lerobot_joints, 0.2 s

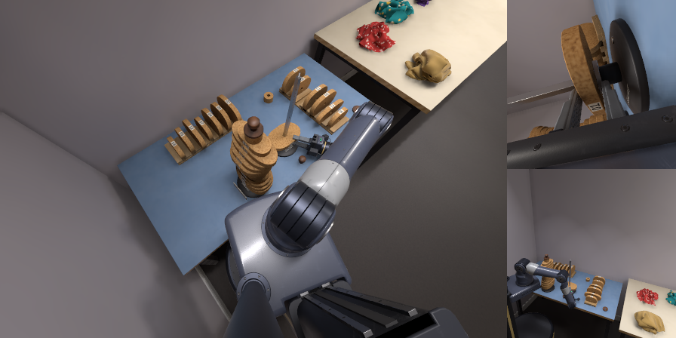R joints 59 101 57 71 98 -69, 435 -222 62, 62 78 0, 0 0 -100, 30. Torso joints 573. Base. Camera -2 132 876, 40 -14 -91, -33 -94 0
{"j1.pos": 59.3, "j2.pos": 101.3, "j3.pos": 56.7, "j4.pos": 70.6, "j5.pos": 97.5, "j6.pos": -69.2, "grip.pos": 27, "t1.pos": 572.8, "forward.pos": 0.0, "left.pos": 0.0, "turn_left.pos": 0.0}

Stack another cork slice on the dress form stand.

{"j1.pos": 61.9, "j2.pos": 101.5, "j3.pos": 55.1, "j4.pos": 68.7, "j5.pos": 98.6, "j6.pos": -67.7, "grip.pos": 36, "t1.pos": 572.8, "forward.pos": 0.0, "left.pos": 0.0, "turn_left.pos": 0.0}
